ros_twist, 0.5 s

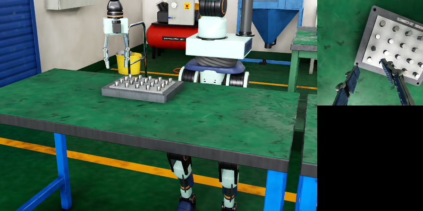R 415 -299 132, 2 0 -100, -57 82 -1, 62. Base. Camera 1763 445 480, -87 -36 -33, -38 92 0

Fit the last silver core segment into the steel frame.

twist: {linear: {x: -0.096, y: 0.070, z: 0.091}, angular: {x: 0.00, y: 0.00, z: 0.00}}
gripper: {position: 0.069}
cmd_vel: {linear: {x: 0.000, y: 0.000}, angular: {z: 0.000}}
